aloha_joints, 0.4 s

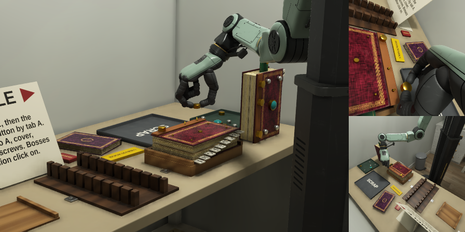R joints -6 16 79 37 -91 -82, 550 172 121, 0 0 -100, 0 100 0, 7, tips 22 38 128, 24 73 130, 8 54 76, -14 52 68. Torso joints 823. Base. Camera -1068 545 535, 95 -18 -26, -18 -98 1
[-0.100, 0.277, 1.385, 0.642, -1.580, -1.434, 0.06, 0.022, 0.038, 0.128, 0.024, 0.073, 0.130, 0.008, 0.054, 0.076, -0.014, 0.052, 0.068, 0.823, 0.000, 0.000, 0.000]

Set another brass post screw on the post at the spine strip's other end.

[-0.100, 0.272, 1.383, 0.642, -1.575, -1.433, 0.00, 0.022, 0.041, 0.127, 0.024, 0.069, 0.129, 0.008, 0.054, 0.077, -0.014, 0.051, 0.069, 0.823, 0.000, 0.000, 0.000]
